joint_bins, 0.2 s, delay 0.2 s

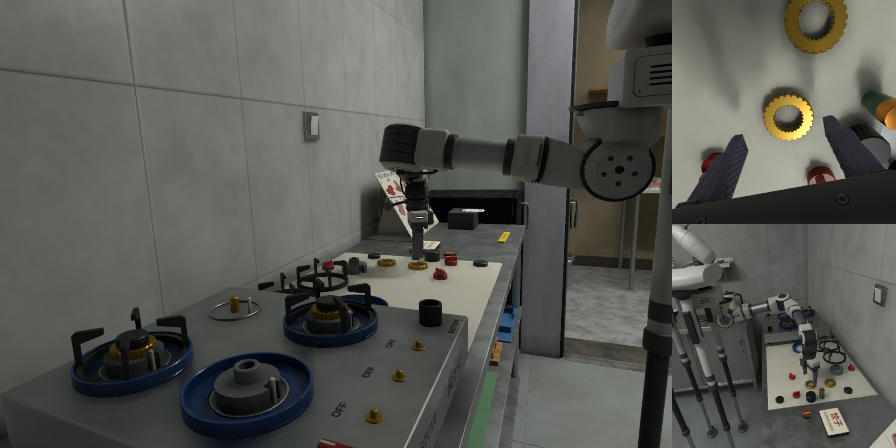R joints -8 99 103 94 81 77 -106, 671 -332 64, 0 0 -100, 38 -93 0, 74. Torso joints 684. Base. Camera 334 866 372, 44 -88 -18, -90 -44 -5

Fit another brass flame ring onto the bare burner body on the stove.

128 128 128 128 128 128 128 172 128 128 128 128
